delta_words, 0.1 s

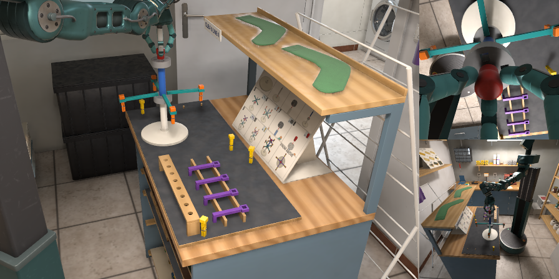R -166 486 1435, 1 100 0, 93 0 -37, 28, tips 0 -23 152, 19 11 152, -19 11 152. Base. Camera 834, 0 51 86, 100 -1 0

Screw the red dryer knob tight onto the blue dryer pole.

R near 1 cw 20 close 17t500506498i493496497m506496497 B500500500
